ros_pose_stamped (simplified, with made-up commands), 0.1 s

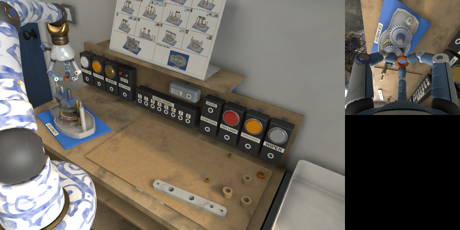R 484 397 189, 0 -1 -100, 96 -29 0, 25, tips 0 -21 132, 17 9 132, -18 9 132. Base. Camera -122 -467 685, 72 43 -55, 54 -84 7
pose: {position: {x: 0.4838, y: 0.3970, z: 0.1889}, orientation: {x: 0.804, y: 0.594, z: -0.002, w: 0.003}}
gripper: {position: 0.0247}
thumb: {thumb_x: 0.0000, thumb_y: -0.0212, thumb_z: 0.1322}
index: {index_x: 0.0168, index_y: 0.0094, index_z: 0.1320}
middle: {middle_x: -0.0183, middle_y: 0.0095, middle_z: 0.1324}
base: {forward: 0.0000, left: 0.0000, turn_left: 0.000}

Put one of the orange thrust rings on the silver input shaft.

pose: {position: {x: 0.4781, y: 0.4099, z: 0.1706}, orientation: {x: 0.804, y: 0.594, z: 0.001, w: 0.001}}
gripper: {position: 0.0098}
thumb: {thumb_x: 0.0000, thumb_y: -0.0190, thumb_z: 0.1304}
index: {index_x: 0.0112, index_y: 0.0065, index_z: 0.1287}
middle: {middle_x: -0.0128, middle_y: 0.0078, middle_z: 0.1294}
base: {forward: 0.0000, left: -0.0002, turn_left: 0.000}
